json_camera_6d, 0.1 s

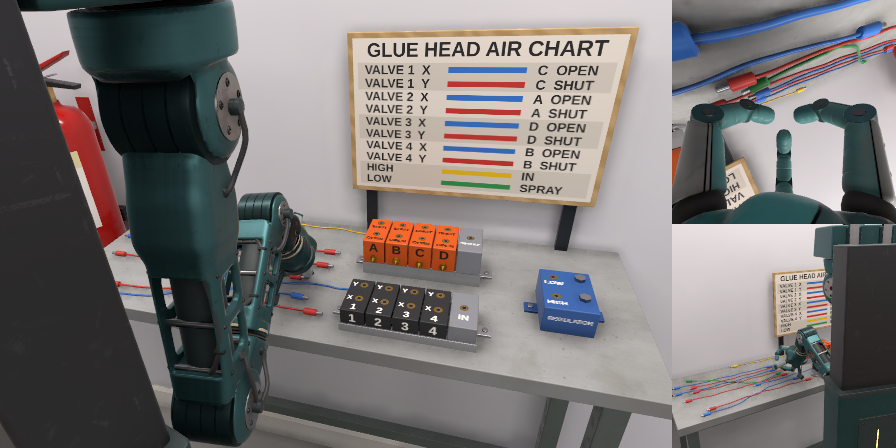R -102 48 914, -17 4 98, -65 -76 -9, 25, tips 0 -21 137, 18 11 137, -18 10 136. Base. Camera 534, -5 -87 -48
{"arm": {"position": [-0.102, 0.048, 0.914], "rotation": [-0.741, 0.653, -0.156, -0.648, -0.756, -0.087], "gripper": 0.025, "thumb": [0.000, -0.021, 0.137], "index": [0.018, 0.011, 0.137], "middle": [-0.018, 0.010, 0.136]}, "base": [0.000, 0.000, 0.000]}

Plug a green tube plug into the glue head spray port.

{"arm": {"position": [-0.103, 0.047, 0.914], "rotation": [-0.912, 0.411, -0.017, -0.409, -0.910, -0.069], "gripper": 0.025, "thumb": [0.000, -0.021, 0.137], "index": [0.019, 0.011, 0.137], "middle": [-0.018, 0.011, 0.137]}, "base": [0.000, 0.000, 0.000]}
